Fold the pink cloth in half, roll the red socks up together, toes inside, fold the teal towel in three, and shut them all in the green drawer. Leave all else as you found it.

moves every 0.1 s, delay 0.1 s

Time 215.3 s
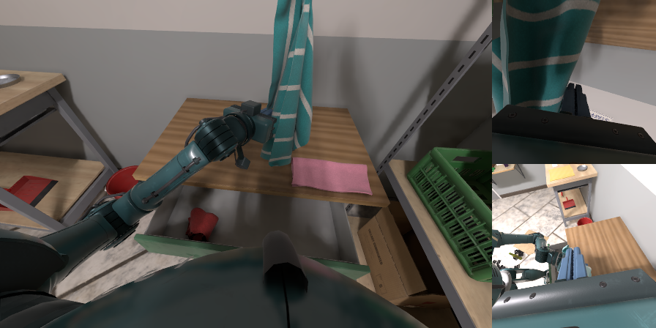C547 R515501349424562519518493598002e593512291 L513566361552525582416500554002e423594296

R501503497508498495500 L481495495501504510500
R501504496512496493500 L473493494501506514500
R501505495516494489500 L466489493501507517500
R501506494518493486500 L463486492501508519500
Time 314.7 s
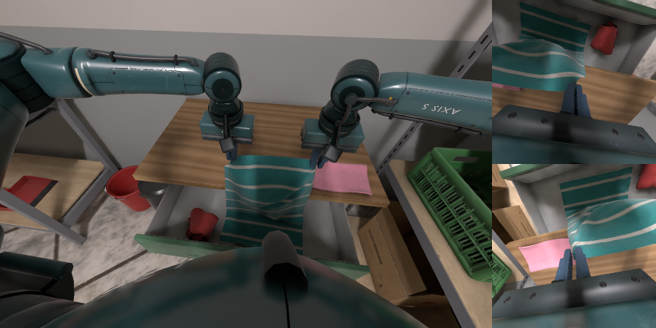C547 R540588331502599514401500514008e605532287 L488588339502599513401500515002e412527317

R497515480497500500500 L497515480498500500500
R497516477497500500500 L496517477497500500500
R497519476497500501500 L496519476497500501500
R496521475496500501500 L497521475496500501500
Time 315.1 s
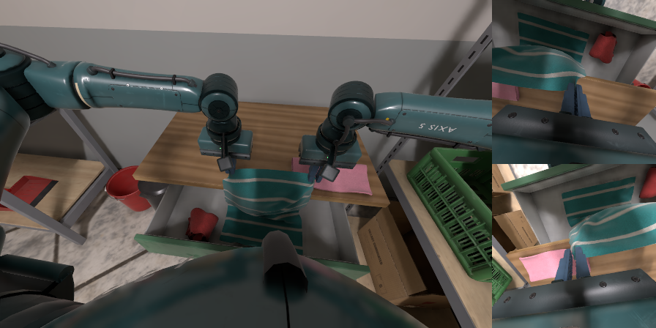C547 R539594323501599511401500514008e607536286 L486595330502599510401500515002e411531317

R496523474496500500500 L497522475496500500500
R496524474497500500500e502507499 L496523474496500500500e499508500
R497523476497500500500e503508498 L496523476497500501500e501508501
R498522477497500501500 L497522477497500501500
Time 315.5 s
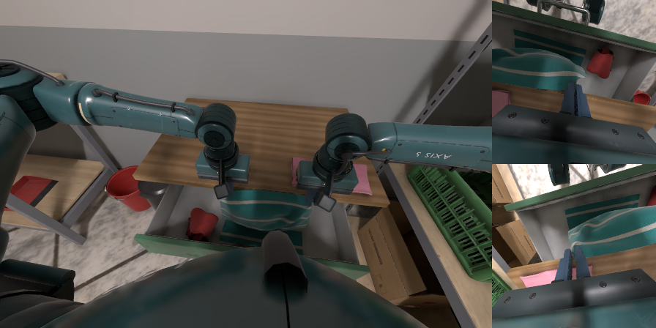C547 R537604312501600506401500514008e607540285 L485604320501600505401500515002e410535317

R497520479497500501500 L497520479497500500500
R497518481497500500500 L497517482498500500500
R497516484 L497516484498500500500
R498515486498500500500 L498515485498500500500
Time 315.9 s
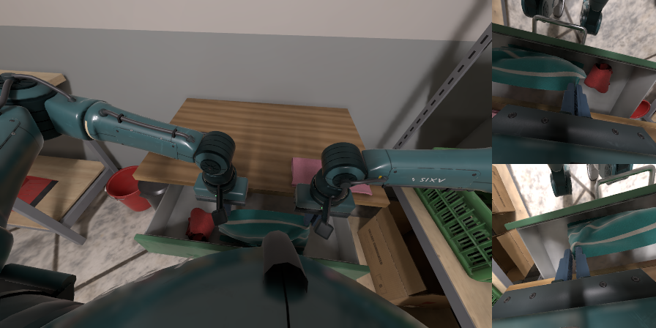C547 R536613303500600501401500514008e608545285 L484613311500600502401500515002e410540317

R499512489 L498511489
R499507493 L499507493499500500500
R499503496
L500501499
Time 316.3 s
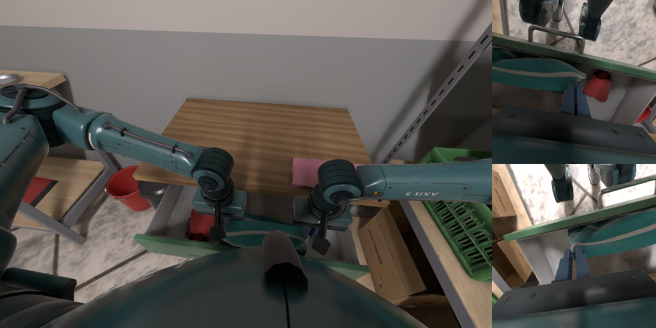C547 R535617299500600500401500514008e607547284 L483617307500600500401500515002e410542317

hold
hold
hold
R501496504 L501496504
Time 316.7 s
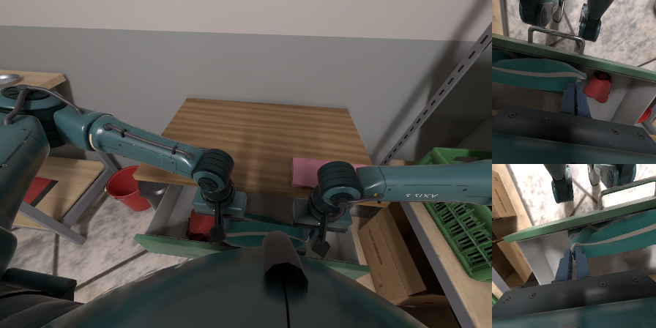C547 R535617299500600500401500514008e607547284 L483617307500600500401500515002e410543317

R502491508 L501491508501500500500
R502485514501500500500 L502485514502500500500
R503479519502500500500 L503479519502500500500
R503476522502500500500 L503476522502500501500
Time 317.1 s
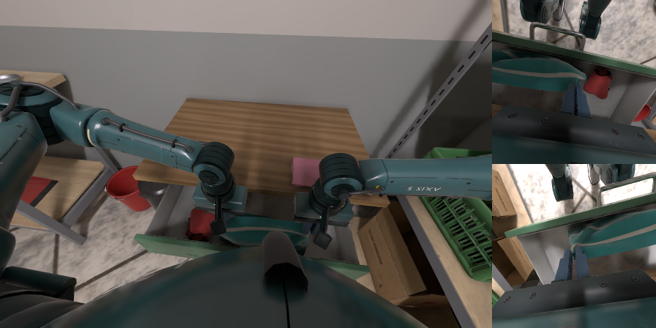C547 R536612303500600501401500514008e608543284 L484612311501600501401500515002e410539317

R504474523502500499500 L503475523503500500500
R504475523503500499500 L504475523503500500500e500483500
R503474524503500499500 L504474524503500500500e502483500
R503474524503500500500 L504474524503500500500e503486500
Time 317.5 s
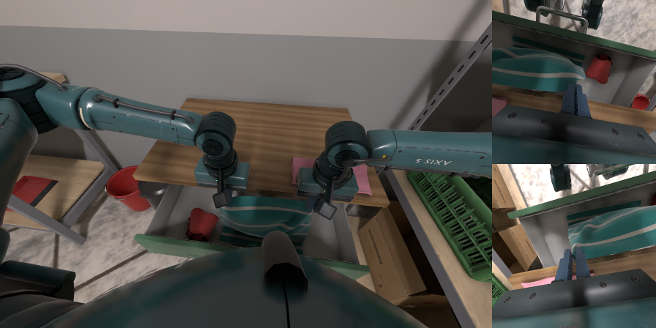C547 R538601313501600505401500515008e607537285 L485601321500600505401500515002e411532317

R503475524503500500500 L503475524503500500500e503487500
R504476524503500499500 L503476524503500500500
R504478524503500499500 L504478523503500499500
R503482523503500500500 L504483522503500499500
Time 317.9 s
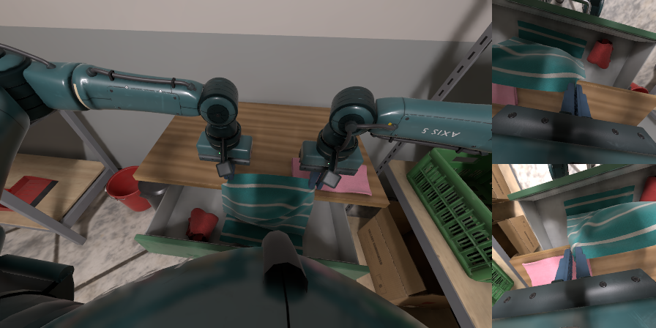C547 R539591324502600509401500515008e606533286 L487591331501600509401499515002e411528317

R503487522503500500500 L503488522503500500500
R503493521503500499500 L503493521
R503497519 L503496519502500500500
R502501515502500500500 L502501515
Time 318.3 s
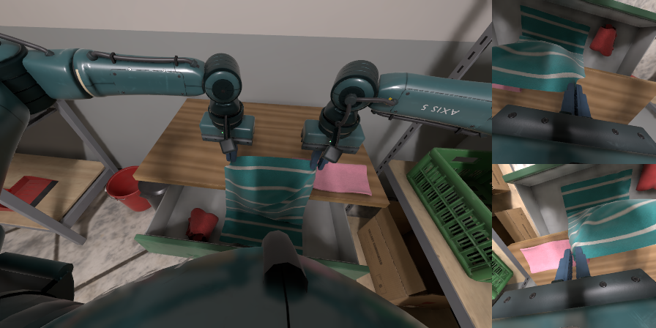C547 R540586333502599512401500515008e604531288 L488586340501599512401499515002e414527318

R502505511 L502506511
R502509506 L501510506501500500500
R501511503 L500511503
R500512500 L500511500
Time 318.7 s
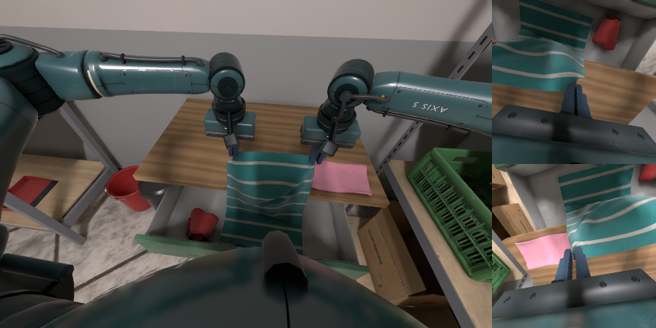C547 R541589337502599514401500515008e603533289 L489589344501599514401499515002e415529318

R500511498 L500510499
R500509498 L500509498
R500506499 L500506499
hold
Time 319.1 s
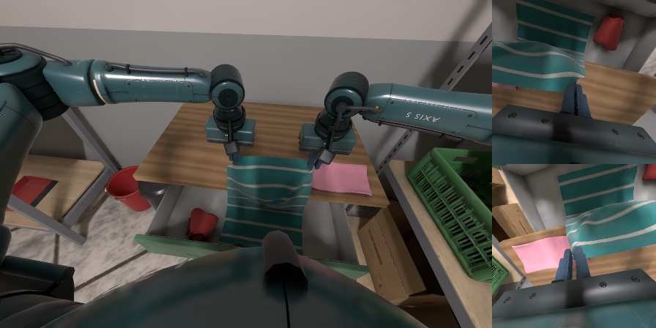C547 R541593336502599514401500515008e603535289 L489593344501599514401499515002e415531319

hold
hold
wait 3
R499501496 L499501496499500500500e498498499
R499502491499500500500e501497499 L498502491e496496498
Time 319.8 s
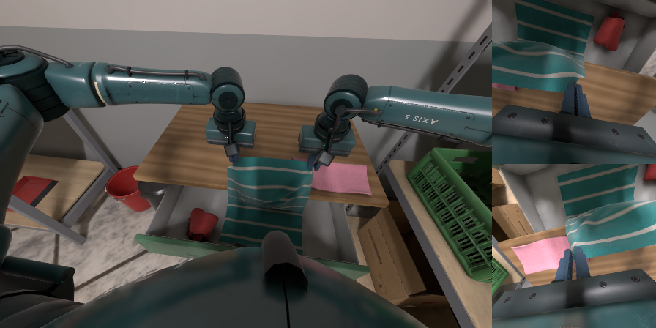C547 R541594336502599514401500515008e604535289 L489593344501599514401499515002e415530319

R498503485498500500500 L497503484498500500500
R496505479497500500500 L496505479497500500500
R495510475497500500500 L496510476497500500500
R496514475497500501500 L496514475497500500500
